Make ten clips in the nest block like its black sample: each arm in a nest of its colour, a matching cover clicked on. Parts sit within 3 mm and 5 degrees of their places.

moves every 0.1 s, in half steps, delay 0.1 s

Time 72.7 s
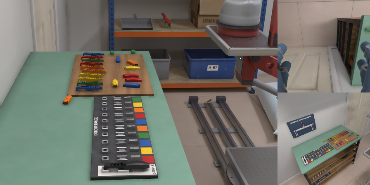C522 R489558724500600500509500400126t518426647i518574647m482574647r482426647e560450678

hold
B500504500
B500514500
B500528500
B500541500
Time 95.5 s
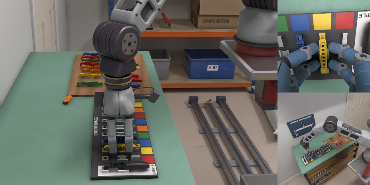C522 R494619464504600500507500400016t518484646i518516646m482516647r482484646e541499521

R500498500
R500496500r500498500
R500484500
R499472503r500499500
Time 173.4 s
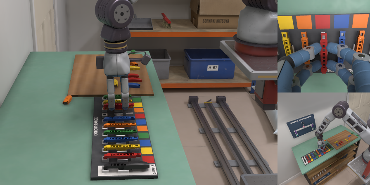C522 R490613511504600500509500400007t518489646i518512646m482512646r482489646e537478546

R500524500
R500520500
R500518500
R500514500
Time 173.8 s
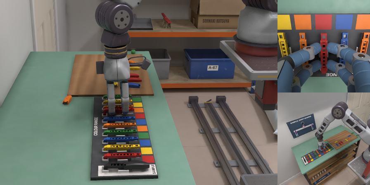C522 R490617511504600500511500401007t518489646i518512646m482512646r482489646e536480545

R500508500
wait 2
Rt500504498i500494498m500494498r500506498
Rt500499500i500499500m500499500r500501500
Ri500501500m500501500r500499500
hold
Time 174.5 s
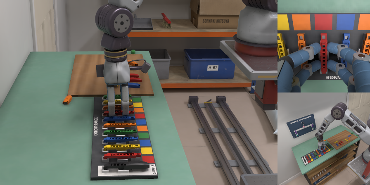C522 R490618511504600500511500401010t518488646i518514646m482513647r482487646e535481545

Rt500499500i500501500m500501500r500499500
Ri500501500
Rt500496500i500504500m500504500r500496500
hold
Rt500497500
Ri500501500
Ri500499500m500502500
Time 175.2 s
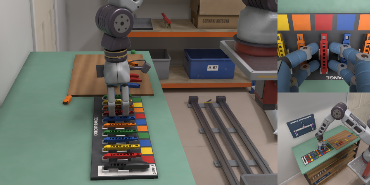C522 R490619511504600500511500401018t518483646i518518646m482516646r482483646e535481545

hold
Rm500502500
Rm500503501
hold
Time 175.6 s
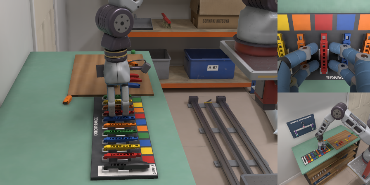C522 R490619511504600500511500401018t518483646i518517646m482516646r482483646e535481545

hold
R500498500
R500490500
R500480500
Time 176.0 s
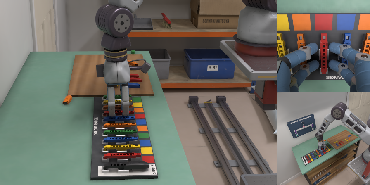C522 R490618511504600500511500401018t518483646i518517646m482517646r482483646e535481545

R493466504500492500500
R480458514500478500500t500499500i500501500m500499500
R459460530501458502500
R433472545499440503500
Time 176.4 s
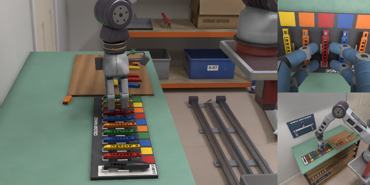C522 R488612512504600501518500402018t518483646i518517646m482519647r482483646e536478547

R416486556499428503500r500499500
R409496564498424501500
R411500563499422503500
R409504564499422503500i500500501
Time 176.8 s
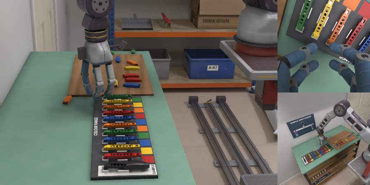C522 R473608522502600501560499420020t518482646i518518646m482518647r482482646e531479554

R415510558499422503500
R423516552498422501500
R441520539498430501500
R458522528498446501500
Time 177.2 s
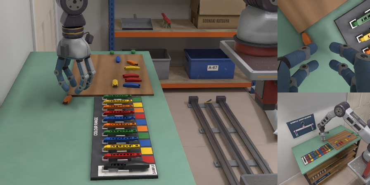C522 R455610534501600500593499463020t518482646i518518647m482518647r482482646e522486561

R477516516499464503500
R490508507
hold
hold
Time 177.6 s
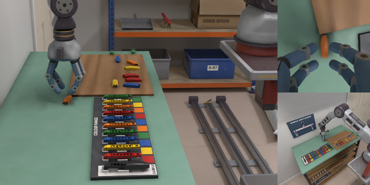C522 R449613538500600500599500490020t518482646i518518647m482518647r482482646e518490563

R502516499500500500500
R502532499500498500500
R502536499
R500524500
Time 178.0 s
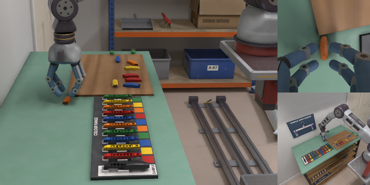C522 R450617538500600500600500490020t518482646i518518647m482518647r482482646e517492563

R500518500
R500516500
hold
R500502500
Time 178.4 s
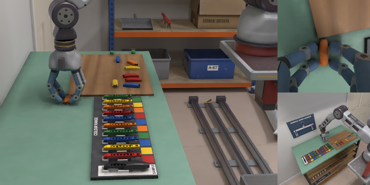C522 R450621538500600500600500491020t518482646i518518647m482518647r482482646e516495562

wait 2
R500502500t500503500i500496500m500496500r500503500
R500504500t500505500i500494500m500495500r500505500
Rm500495500
Rt500499500i500499500m500498500r500502500
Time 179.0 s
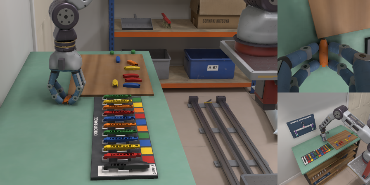C522 R450621538500600500600500491015t518485647i518516647m482515647r482484647e516495562

Rt500503498i500494497m500494497r500505498
R498504501500500500500t500505498i500493497m500493497r500506498
R500494500m500494498
R500484500r500505498
